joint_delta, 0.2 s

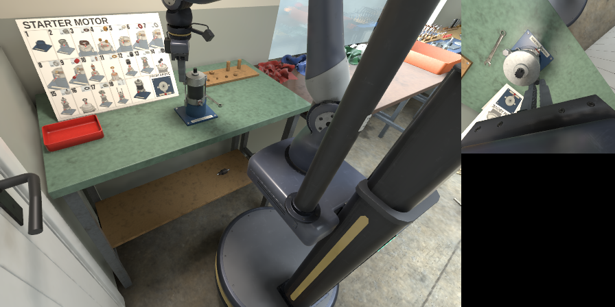R joints -33 30 79 0 71 149, 448 257 1003, 0 0 -100, -90 44 0, 9. Torso joints 481. Base. Camera -227 519 1353, 59 -43 -69, -51 -85 9

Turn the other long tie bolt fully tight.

R500500500500501535498
